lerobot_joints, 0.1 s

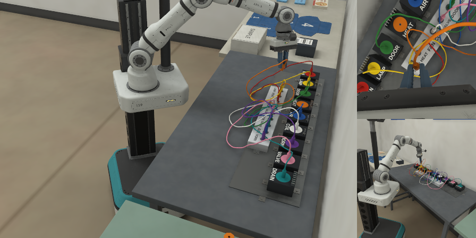R joints -72 38 71 -13 67 76, 312 607 192, 23 1 -97, 2 -100 -1, 12. Torso joints 479. Base. Camera 1651 -252 994, -78 21 -59, 26 96 0
{"j1.pos": -71.6, "j2.pos": 37.8, "j3.pos": 70.9, "j4.pos": -13.4, "j5.pos": 67.1, "j6.pos": 75.5, "grip.pos": 11, "t1.pos": 478.8, "forward.pos": 0.0, "left.pos": 0.0, "turn_left.pos": 0.0}

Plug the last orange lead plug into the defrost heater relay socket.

{"j1.pos": -70.8, "j2.pos": 41.1, "j3.pos": 68.7, "j4.pos": -26.3, "j5.pos": 59.8, "j6.pos": 72.4, "grip.pos": 0, "t1.pos": 478.8, "forward.pos": 0.0, "left.pos": 0.0, "turn_left.pos": 0.0}
